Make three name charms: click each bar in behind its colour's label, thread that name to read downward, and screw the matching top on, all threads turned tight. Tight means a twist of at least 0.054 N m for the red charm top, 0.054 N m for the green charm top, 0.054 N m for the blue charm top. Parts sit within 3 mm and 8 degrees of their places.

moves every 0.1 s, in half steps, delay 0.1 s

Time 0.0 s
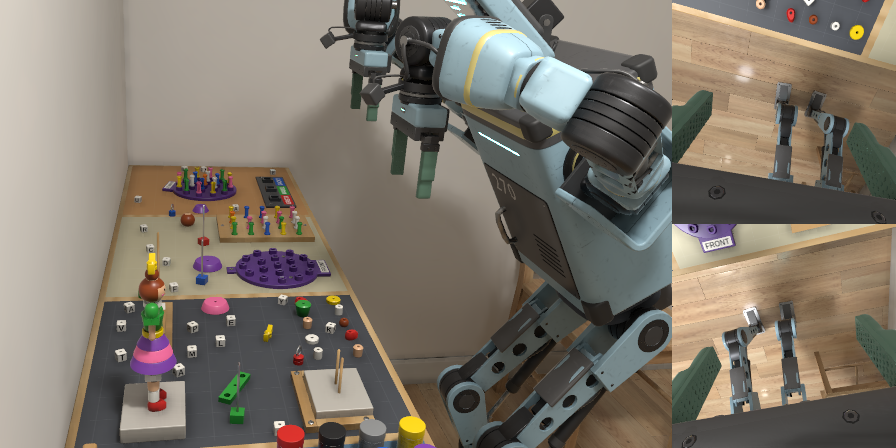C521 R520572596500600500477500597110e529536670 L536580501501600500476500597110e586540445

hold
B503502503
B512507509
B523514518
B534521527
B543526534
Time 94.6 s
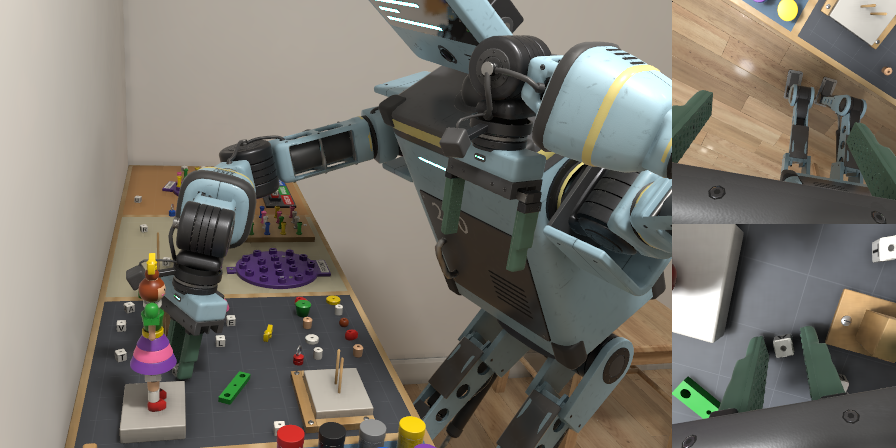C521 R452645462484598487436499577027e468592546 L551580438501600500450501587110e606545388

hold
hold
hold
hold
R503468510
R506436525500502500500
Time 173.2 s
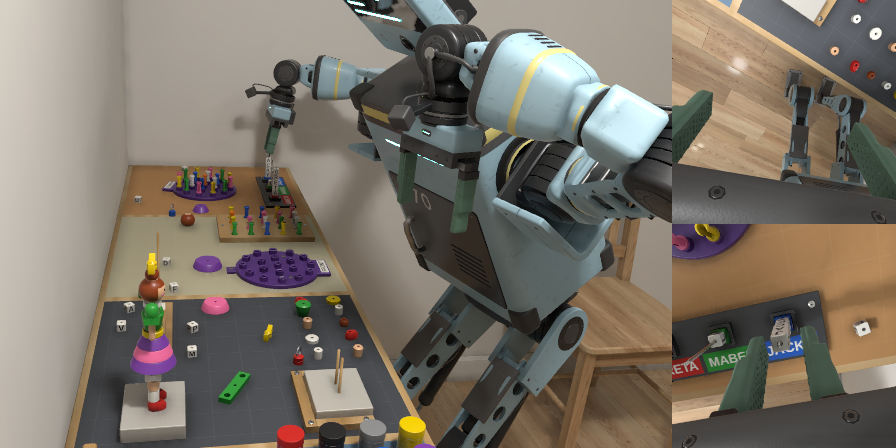C521 R465621704482598495478501597028e549572686 L539580466501600500450501587110e594545416

R506498586505480484500
R507536589506478482500e445502508
R507560576506478482500
R506564551507482485500
R505556526506486489500
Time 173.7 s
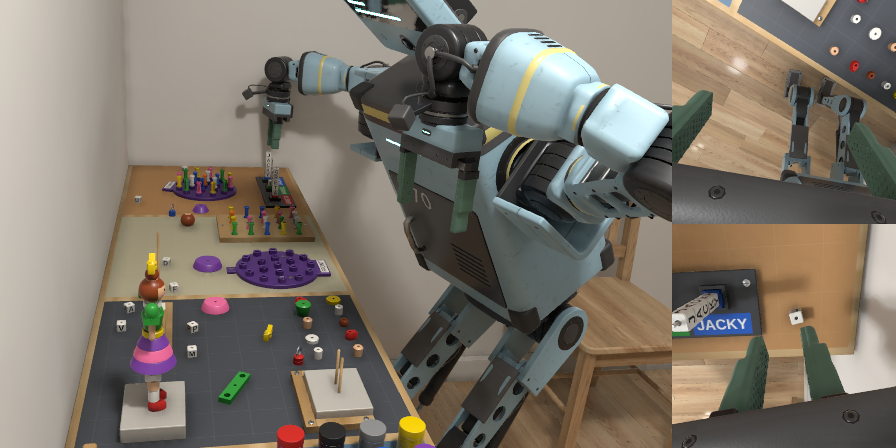C521 R467630723498600497460502592028e535571688 L539580466501600500450501587110e594545416

R504532511
R500510503
hold
hold
hold
R502522501
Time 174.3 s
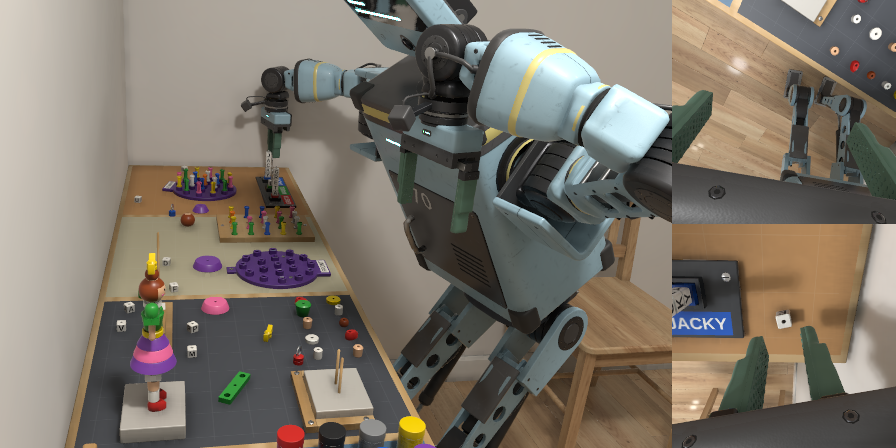C521 R467634725500600499457501590028e534572688 L539580466501600500450501587110e594545416

R500542500
R500550500
R500546500
R500536500
R500524500
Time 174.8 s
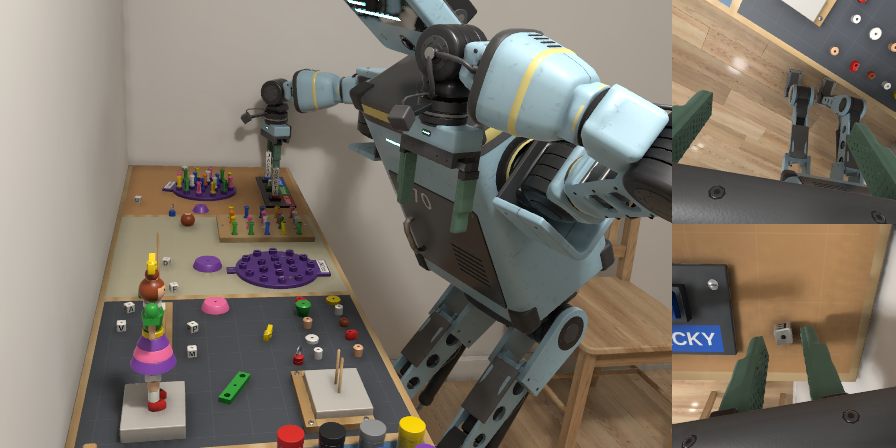C521 R468644725500600499457501590028e533575688 L539580466501600500450501587110e594545416

R500512500
hold
hold
R500498500501500498479
hold
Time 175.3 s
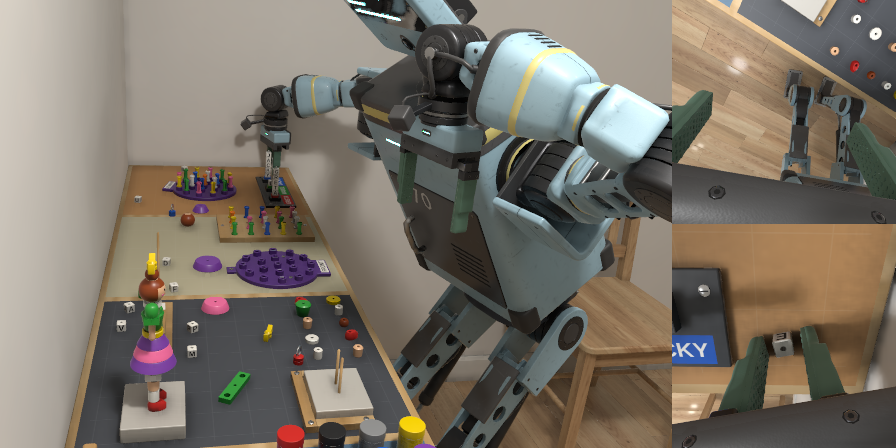C521 R468647725500600499457501590028e533576688 L539580466501600500450501587110e594545416

R498500499
hold
hold
hold
hold
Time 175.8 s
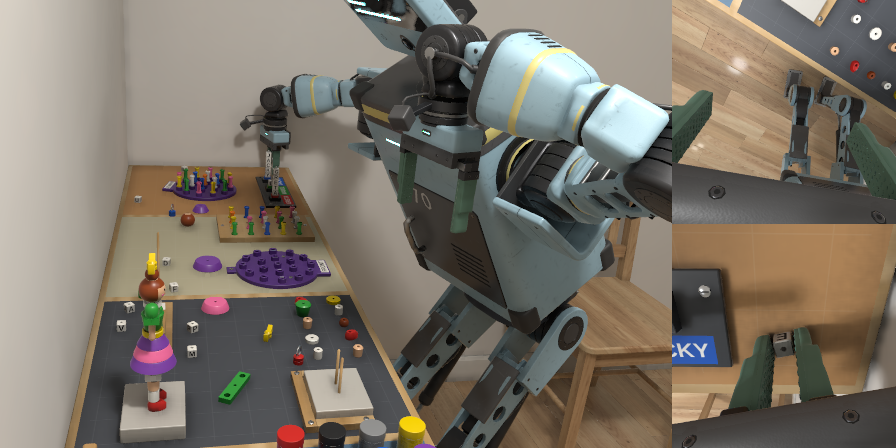C521 R468647724501600499457501590013e532576688 L539580466501600500450501587110e594545416

hold
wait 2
R501464498500502500500e511494499
R501428493500504500500
R501412476500508500500
R503412454500512500500
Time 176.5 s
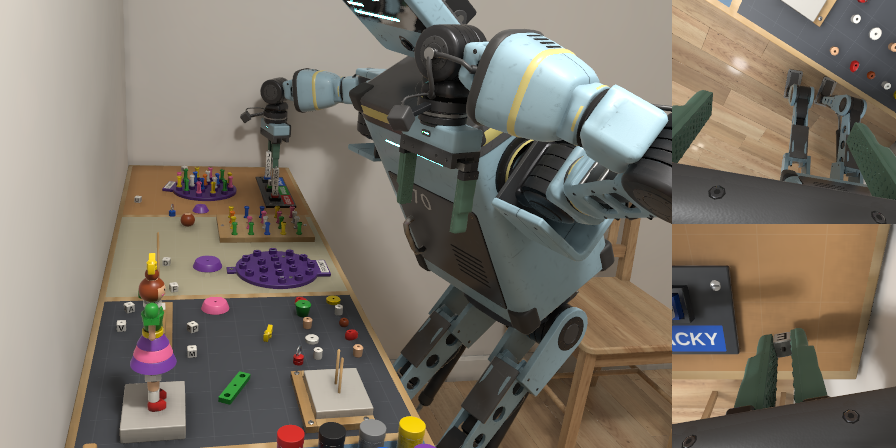C521 R467637723501600500459501591013e535572688 L539580466501600500450501587110e594545416

R503424434500514500500
R505436418500514500500
R505452405498514499500e528488497
R505468400497514500500e525498497
R506482398497512500500
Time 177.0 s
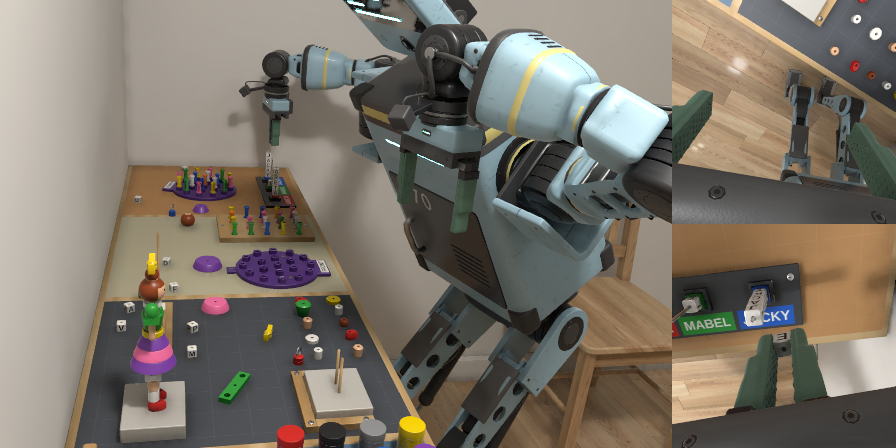C521 R468619703500600500471500596013e544567687 L539580466501600500450501587110e594545416

R506492401498512499500
R503508424498510499500
R501520450497506500500
R501518476
hold
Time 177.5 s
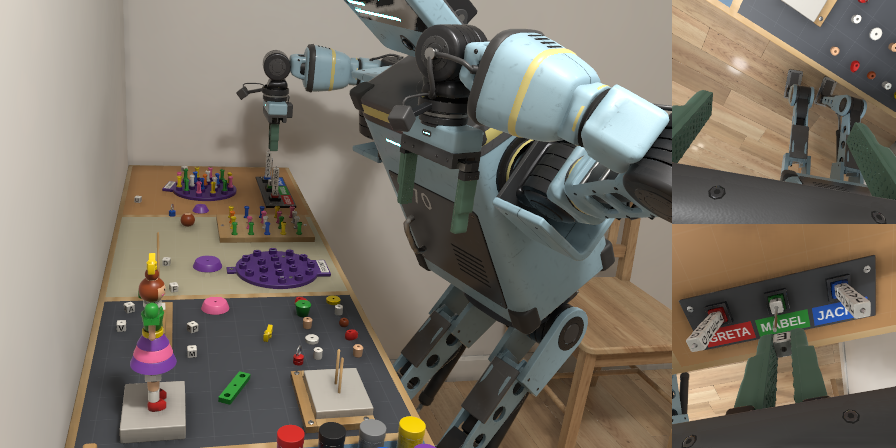C521 R469619683500600499479501598013e546566686 L539580466501600500450501587110e594545416

R500502500500500500500
hold
hold
R500506500
R500512500501502498500
R500514500e494508501
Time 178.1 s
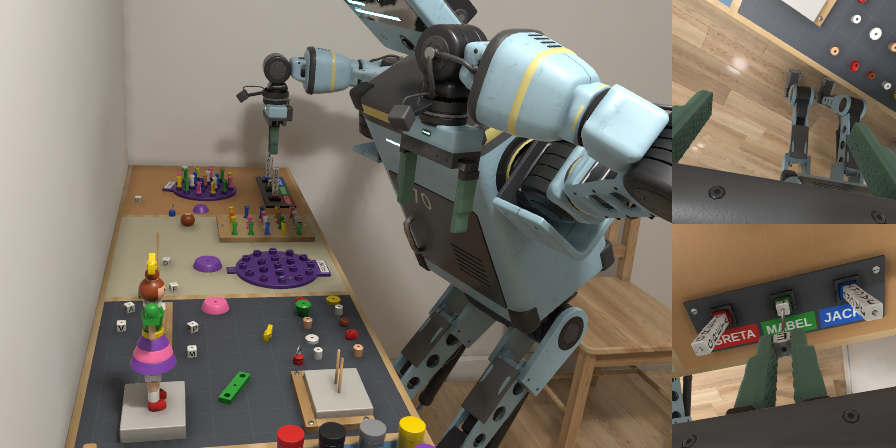C521 R469621682501600499480501598013e545566686 L539580466501600500450501587110e594545416

R500514500
R500514500
R500514500
hold
hold
